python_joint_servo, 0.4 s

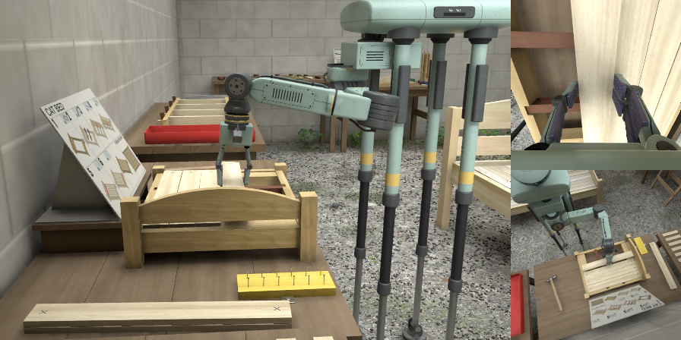R joints -94 90 79 105 -91 -96 78, 611 326 125, 8 1 -100, 100 0 8, 56. Torso joints 598. Base. Camera 647 1586 489, -7 -96 -26, -100 8 -1
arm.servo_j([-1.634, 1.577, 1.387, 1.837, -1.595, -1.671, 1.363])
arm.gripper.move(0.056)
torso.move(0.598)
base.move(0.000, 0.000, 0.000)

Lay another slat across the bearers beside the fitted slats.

arm.servo_j([-1.654, 1.543, 1.408, 1.863, -1.550, -1.636, 1.365])
arm.gripper.move(0.045)
